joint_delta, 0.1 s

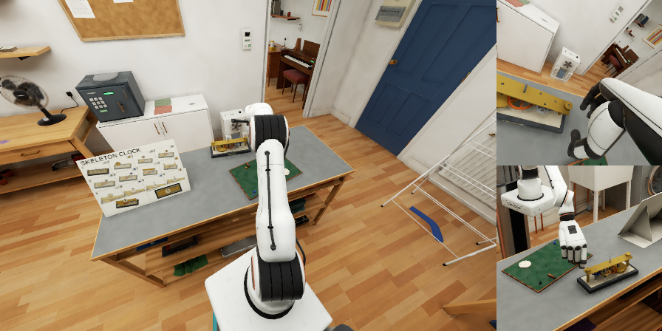R joints 28 46 69 -15 31 2, 780 -370 116, 1 -1 -100, 84 -54 1, 33, tips 21 29 160, 22 104 161, 9 62 105, -14 58 91, -31 56 84. Torso joints 535. Camera 12 113 783, 60 -36 -72, -52 -86 0

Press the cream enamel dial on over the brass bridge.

R543453594657452304499t500500500i500500500m500500500r500500502l500500501
